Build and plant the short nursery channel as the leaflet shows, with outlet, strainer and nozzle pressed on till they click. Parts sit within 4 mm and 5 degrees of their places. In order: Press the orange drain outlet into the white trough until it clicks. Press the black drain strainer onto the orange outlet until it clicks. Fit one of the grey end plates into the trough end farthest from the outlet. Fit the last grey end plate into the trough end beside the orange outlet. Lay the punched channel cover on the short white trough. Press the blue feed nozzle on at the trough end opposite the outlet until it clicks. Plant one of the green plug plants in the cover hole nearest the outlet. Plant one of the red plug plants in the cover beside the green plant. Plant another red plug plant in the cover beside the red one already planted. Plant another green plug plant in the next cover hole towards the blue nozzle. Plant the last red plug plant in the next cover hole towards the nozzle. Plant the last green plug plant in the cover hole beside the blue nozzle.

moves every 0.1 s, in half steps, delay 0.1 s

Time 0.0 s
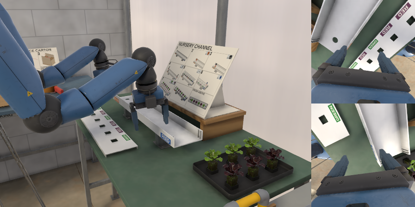C519 R498587445508599513596489524094e433553391 L446587540516599503444512418094e382556487

hold
L497490496497496496500
L495478491493490493500
L492466485490482489500
L491458479488478484500
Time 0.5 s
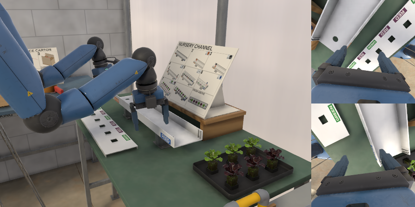C519 R498587445507599513596490524094e433553391 L446583538521598500451511414094e380556487

L491454477485476482500
L491452479487476482500
L491452481487476482500
L491452481489476479500
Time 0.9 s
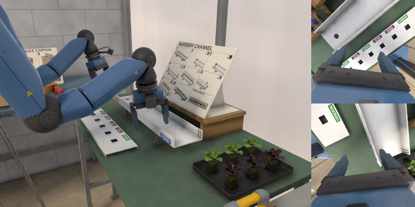C519 R498587445508599513596490524094e433553391 L443572534535593495469507405094e376557485

L491450481491476479500
L489450481491476479500
L491450481491476479500
L491452483493476479500
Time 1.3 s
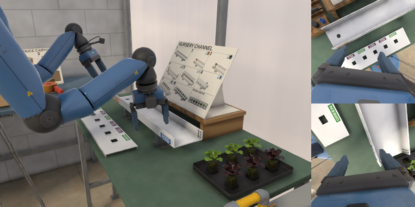C519 R498587445507599513596490524094e433553391 L441561530551586497488504401094e372559481

L492454485495478480500
L492458487495480480500
L494466489496484484500
L495478493499488490500
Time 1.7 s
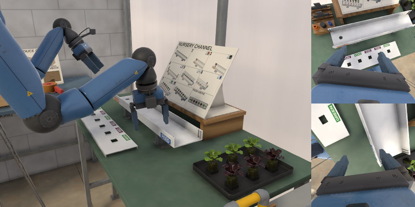C519 R498587445508599513596490524094e433553391 L440552527563578503504500400094e368559477

L497488496
L500496500500498498500
hold
hold
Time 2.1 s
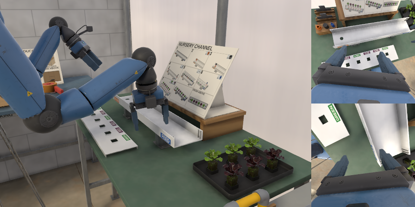C519 R498587445508599513596490524094e433553391 L439550526564576505507500400094e367560476

hold
B500502496
B500509487
B500518474
B500526462
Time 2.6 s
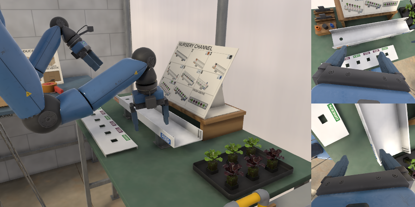C519 R498587443508599513597490521094e431553392 L442550526564577503504500400094e368560479

R497498507 L497502507 B500533451
B501540442
B502544435
B502547429
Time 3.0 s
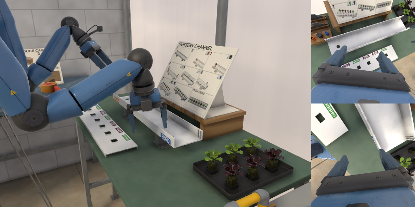C519 R495587437510599511599489506094e420553397 L453550527564576493488500401094e374560494

B502549426
B502549426
B502547428
B502545432
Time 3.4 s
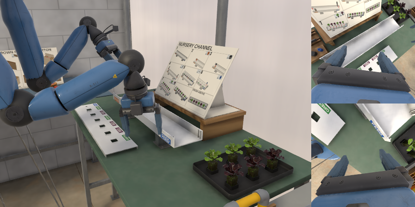C519 R491587428512599509598489483094e408553405 L470550525561576478466500406094e385560510

B501541439
B501535447
B501529457
L499498496 B500521468
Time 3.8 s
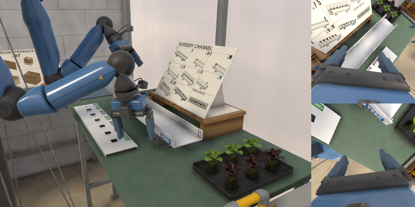C519 R486587421514599506593489466094e401553414 L483551521556576467450500414094e396560521

B500512481
B500504493
hold
hold
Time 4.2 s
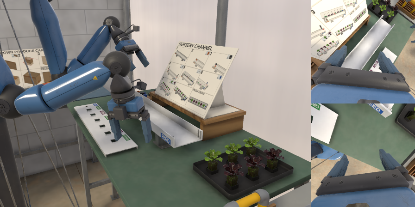C519 R484587420514599506592489461094e400553415 L486551520554577465446500416094e398560523

hold
hold
hold
hold
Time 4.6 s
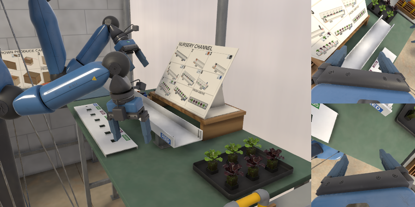C519 R484587419514599506592490461094e400553415 L486550519554577465446500416094e398560522

hold
hold
hold
R500504500 L500504500
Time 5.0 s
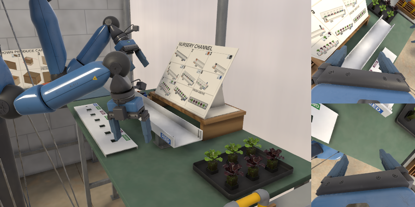C519 R484587419514599506592490461094e400553415 L486550519554577465446500416094e398560523

R500518500e500518500 L500518500e500518500
R500534500e500536500 L500534500e500536500
R500546500e498544500 L500546500e498544498
R500548500e498542500 L500548500e494542499
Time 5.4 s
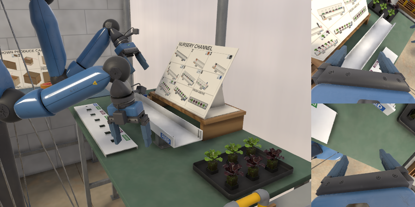C519 R484593419514599506592489461094e400560415 L486556519554576465446500416094e397566522

R498546500e498542500 L500546500e496542499
R498540500e500540500 L498540500e500540500
R500536500e500540500 L498536500e502540500
R500526500e504538499 L500526500e510540503
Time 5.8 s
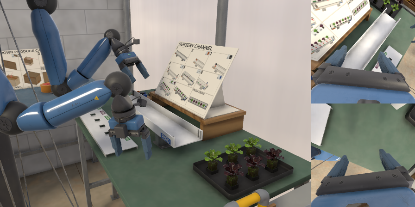C519 R484603419514599506592490461094e399569415 L486566519554577465446500416094e397575522

R500512500e504522499 L500512500e510524503
hold
hold
hold
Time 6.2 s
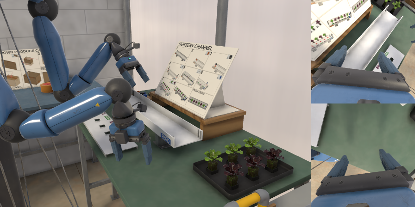C519 R484605419514599506592490461094e400572415 L486569519554576465446500416094e398578523

hold
R500500500 L499502518500500500460
L496506541500498500460
L494508568500498498460
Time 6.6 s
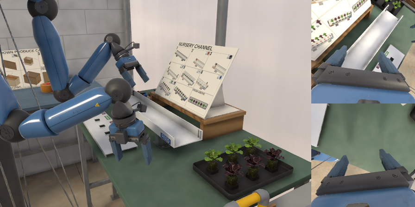C519 R484605419514599506592490461094e400572415 L486569522554577465446500416094e398578523

L492510586500498498500
L489512594498496498460
L490512598
L490512600500496498500
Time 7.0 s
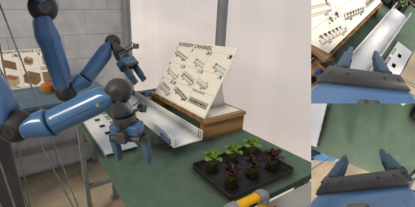C519 R484605419514599506592489461094e400572415 L484571541556575465448499415044e400577528

L490514598
L492514598500496498500
L492514598500496498500
L490516598500496498500
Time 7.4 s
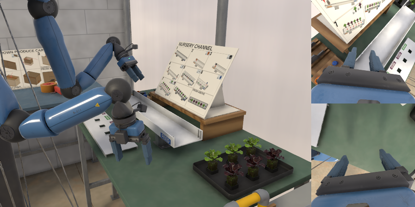C519 R484605419514599506592490461094e400572415 L482574563558574466450499414040e404576536

L490516598500496498500
L490516598500496500500
L490518598502496500500
L490522596502496498500
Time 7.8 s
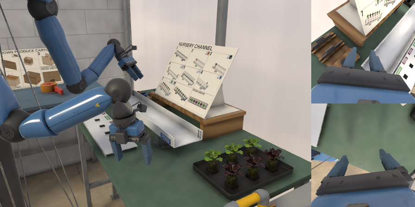C519 R484605419514599506592489461094e400572415 L481578586560573467452499412040e407572548

L491528594500496498500
L492534584500496500500
L494540568500496500500
L496540541
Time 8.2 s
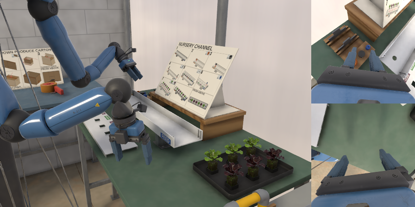C519 R484605419514599506592489461094e400572415 L479585605561572468454499411040e409568558

L498536516
L499526504
L500514500
L500506498
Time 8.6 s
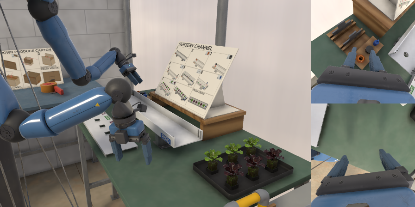C519 R484605419514599506592490461094e400572415 L479592609562572468455499411040e408568558

L500504498
L500502500
hold
hold
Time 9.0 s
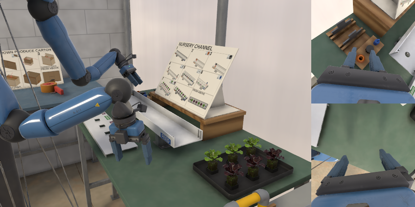C519 R484605419514599506592489461094e400572415 L479593609562572468455499411040e408568558

L500514500
L500532502502500498500
L500540502
L498540502
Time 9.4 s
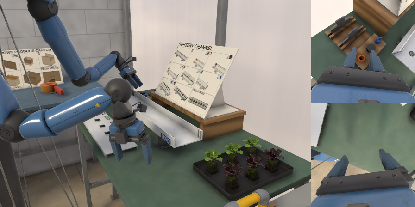C519 R484605419514599506592490461094e400572415 L479599609562572469455500411040e408569557

L498532500
L500520500
L500512498
L500506500
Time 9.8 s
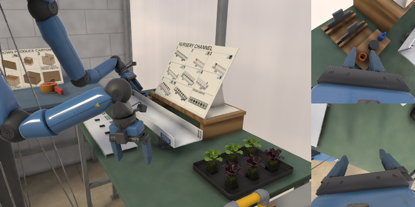C519 R484605419514599506592489461094e400572415 L479604609562572469455501411040e407569556

L500502500
hold
L500500500500500500460
hold
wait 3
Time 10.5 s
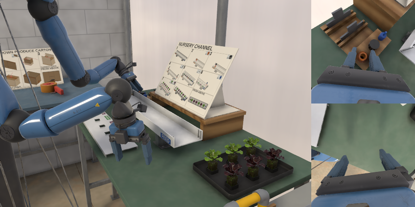C519 R484605419514599506592489461094e400572415 L479604609562572469455501411033e407569556

hold
L500496500
L500478500
L498460498
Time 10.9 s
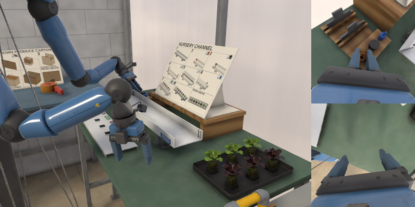C519 R484605419514599506592490461094e400572415 L479604609562572469455500411022e407569556

L493452495
L486452490504500497500
L468456474509500495500
L449462457513500492500
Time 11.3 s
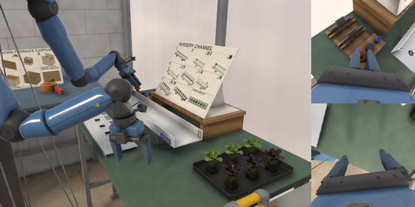C519 R484605419514599506592490461094e400572415 L476593608563572471455504411022e405571553

L441466442513500492500
L445470427511500494500
L457476415
L472480407
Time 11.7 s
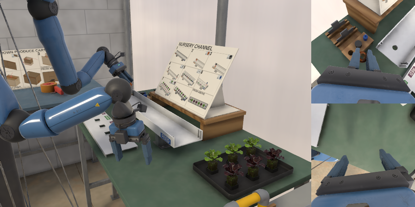C519 R484605419514599506592489461094e400572415 L464586594567571478456514411022e397576537

L492484402494502501500
L508490402488502504500
L521498410485500506500
L525506424485500508500
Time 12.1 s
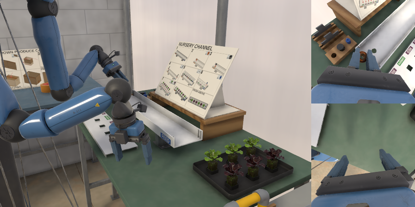C519 R484605419514599506592489461094e400572415 L463583573565571474455509411022e392578524

L521514450489500506500
L512520474492500503500
L505518489
L500514498
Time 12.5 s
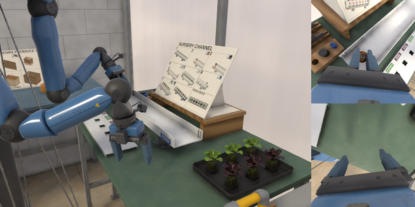C519 R484605419514599506592490461094e400572415 L467586563562572469455500410022e390578521

L498508500
hold
L500500500
hold
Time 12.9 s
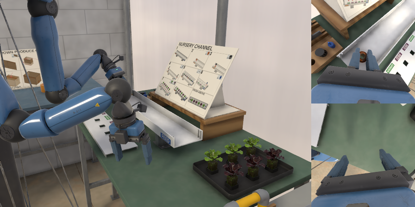C519 R484605419514599506592490461094e400572415 L467588563562572469455500410022e390578520

L500500500
hold
L500502500
L500512500
L500522500
L500530500
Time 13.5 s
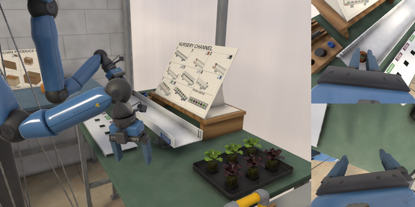C519 R484605419514599506592489461094e400572415 L467590563562572469455500410022e389578519

L500532500
L500528500
L500522498
L500520500
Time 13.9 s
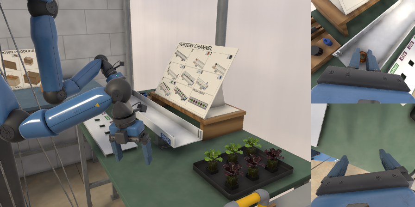C519 R484605419514599506592489461094e400572415 L467597563562572469455500410022e388578517

L500520500
L498528500
L500536500
L502542500
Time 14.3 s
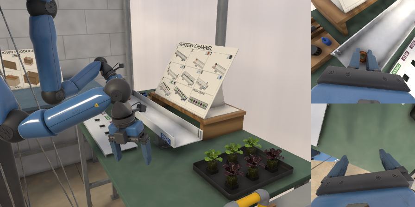C519 R484605419514599506592489461094e400571415 L467598563564570469456502410022e388578517

L502544500
L502536500
L502526500
L502514500
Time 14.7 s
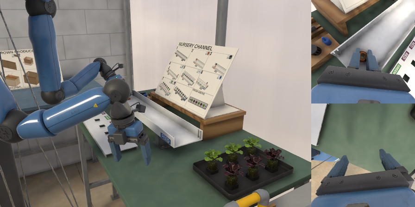C519 R484606419514599506592489461094e400572415 L467598563565569469456501410022e388578517

L502504500
L502498500
L502492500
hold
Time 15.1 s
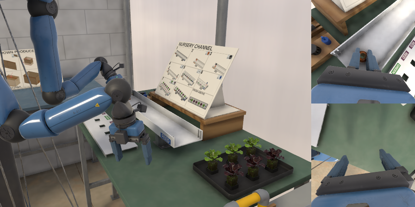C519 R484605419514599506592489461094e400572415 L467598563563571469456500410022e388578517

hold
hold
L500498498500500500500
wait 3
L500500500
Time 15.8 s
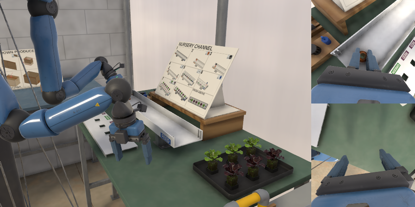C519 R484605419514599506592489461094e400572415 L467598563562572469456500410022e388578517

hold
hold
hold
L500500498500500500518
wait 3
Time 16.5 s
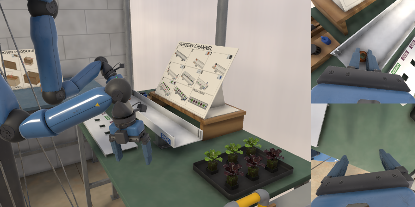C519 R484605419514599506592489461094e400572415 L467598563562572469456500410028e388578517

hold
hold
L500498502500500500504
L500482502
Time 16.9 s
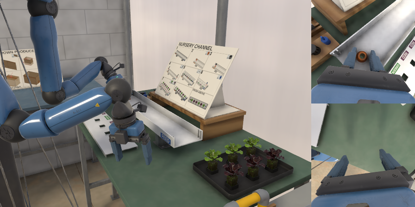C519 R484605419514599506592490461094e400572415 L467598563562572469456500410044e388578517

L502458502
L508446511
L514446528500502502500
L526458553
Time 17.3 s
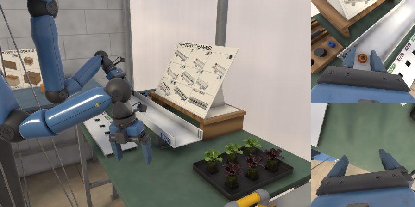C519 R484605419514599506592489461094e400572415 L468587566562572469455500411044e392578524

L537476575503500504500
L543492589503500506500
L544502593
L541512587503500504500
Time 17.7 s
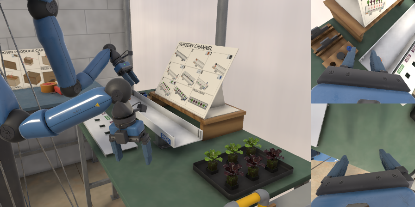C519 R484605419514599506592489461094e400572415 L478585584559574469455500411044e404575541

L538520579503500504500
L529528558503500504500
L517532536
L506528515
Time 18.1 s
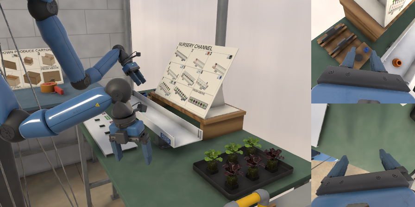C519 R484605419514599506592489461094e400572415 L485590597557576470454499411044e410570551

L501518504
L500510500
L500506500
hold
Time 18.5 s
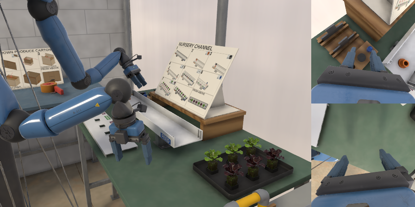C519 R484605419514599506592489461094e400572415 L485593598557576471455500411044e410571551

hold
hold
L498516498
L497532496
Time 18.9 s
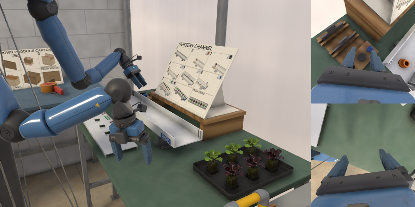C519 R484605419514599506592490461094e400572415 L485595598557576471455500411044e409571550

L498540498
L500540500
L500534500
L500522500
